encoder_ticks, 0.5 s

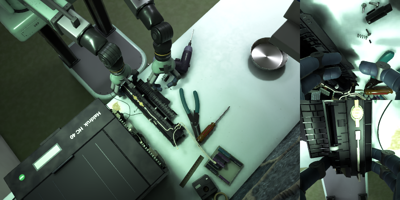R joints -8 79 65 -1 -74 100, 544 -107 840, 9 0 -100, -5 -100 0, 56, tips 0 -37 145, 12 36 146, -12 36 146. L joints -10 78 131 20 -55 -115, 664 -9 848, 34 -34 -88, 49 86 -15, 24, tips 0 21 129, 12 -20 130, -12 -20 130. Torso joints 666. Camera 941 -238 1765, -29 16 -94, 69 72 -9
1961,2947,65,2038,1208,3191,56,0,-37,145,12,36,146,-12,36,146,1932,2937,131,2271,1417,739,24,0,21,129,12,-20,130,-12,-20,130,666

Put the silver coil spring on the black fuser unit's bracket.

2008,2943,48,2047,1213,3094,42,0,1,131,12,5,138,-12,5,138,1948,2903,134,2286,1444,707,24,0,21,129,12,-20,130,-12,-20,130,666
